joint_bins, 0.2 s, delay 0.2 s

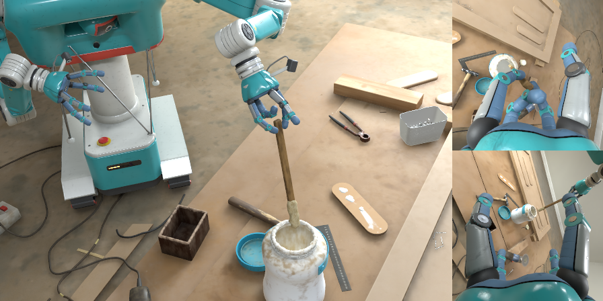R joints 30 3 -12 142 45 -87 49, 407 -18 556, 32 86 -39, 94 -23 25, 126, tips 0 -73 123, 72 0 123, 0 72 123, -72 0 123. L joints 82 63 -36 88 43 -86 -121, 730 391 600, 58 27 -77, 69 32 64, 42, tips 0 73 123, 15 0 124, 0 17 79, -11 0 123. Torso joints 26. Camera 1651 125 1330, -76 12 -64, 22 97 -8

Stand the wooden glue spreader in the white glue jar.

128 128 128 128 128 128 128 255 128 128 128 128 128 128 128 128 128 128 128 128 128 128 128 128 128 128 128 85 128 128 128 128 128 128 128 128 128 128 128 128 128
